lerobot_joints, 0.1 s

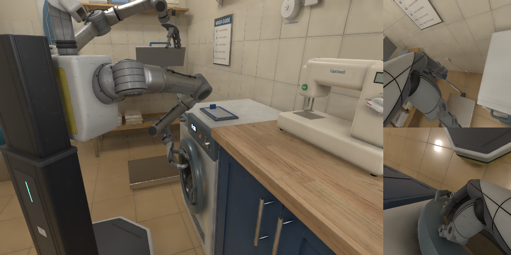R joints 78 29 -122 109 79 -82 -22, 441 -258 632, 23 -91 -34, -56 16 -81, 19, tips 16 34 133, 25 69 135, 7 69 135, -11 69 132. L joints 119 33 -77 56 -93 85 -131, 698 -40 1223, 0 0 -100, -100 0 0, 104, tips 9 10 133, 25 -112 135, 6 -113 135, -11 -113 131. Torso joints 613. Camera -444 -735 1211, 83 42 -35, 45 -89 0
{"right_j1.pos": 77.6, "right_j2.pos": 29.2, "right_j3.pos": -121.8, "right_j4.pos": 109.5, "right_j5.pos": 79.3, "right_j6.pos": -82.5, "right_j7.pos": -21.5, "right_grip.pos": 18, "right_thumb_x.pos": 16.0, "right_thumb_y.pos": 34.3, "right_thumb_z.pos": 133.3, "right_index_x.pos": 25.0, "right_index_y.pos": 68.8, "right_index_z.pos": 135.4, "right_middle_x.pos": 6.5, "right_middle_y.pos": 69.2, "right_middle_z.pos": 135.0, "right_ring_x.pos": -11.2, "right_ring_y.pos": 69.4, "right_ring_z.pos": 131.5, "left_j1.pos": 119.4, "left_j2.pos": 33.2, "left_j3.pos": -76.8, "left_j4.pos": 55.6, "left_j5.pos": -92.5, "left_j6.pos": 85.4, "left_j7.pos": -131.4, "left_grip.pos": 100, "left_thumb_x.pos": 8.8, "left_thumb_y.pos": 9.9, "left_thumb_z.pos": 133.1, "left_index_x.pos": 24.9, "left_index_y.pos": -112.5, "left_index_z.pos": 134.8, "left_middle_x.pos": 6.5, "left_middle_y.pos": -112.5, "left_middle_z.pos": 135.3, "left_ring_x.pos": -11.4, "left_ring_y.pos": -113.2, "left_ring_z.pos": 131.3, "t1.pos": 612.6}

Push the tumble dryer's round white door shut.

{"right_j1.pos": 77.7, "right_j2.pos": 30.1, "right_j3.pos": -122.3, "right_j4.pos": 109.1, "right_j5.pos": 78.6, "right_j6.pos": -82.1, "right_j7.pos": -23.1, "right_grip.pos": 20, "right_thumb_x.pos": 15.6, "right_thumb_y.pos": 32.2, "right_thumb_z.pos": 133.7, "right_index_x.pos": 24.2, "right_index_y.pos": 68.9, "right_index_z.pos": 135.6, "right_middle_x.pos": 6.5, "right_middle_y.pos": 69.8, "right_middle_z.pos": 135.3, "right_ring_x.pos": -11.2, "right_ring_y.pos": 69.4, "right_ring_z.pos": 131.5, "left_j1.pos": 119.3, "left_j2.pos": 33.0, "left_j3.pos": -76.9, "left_j4.pos": 55.3, "left_j5.pos": -92.5, "left_j6.pos": 85.3, "left_j7.pos": -131.6, "left_grip.pos": 100, "left_thumb_x.pos": 8.8, "left_thumb_y.pos": 9.9, "left_thumb_z.pos": 133.1, "left_index_x.pos": 24.9, "left_index_y.pos": -112.5, "left_index_z.pos": 134.8, "left_middle_x.pos": 6.5, "left_middle_y.pos": -112.5, "left_middle_z.pos": 135.3, "left_ring_x.pos": -11.4, "left_ring_y.pos": -113.2, "left_ring_z.pos": 131.3, "t1.pos": 612.6}
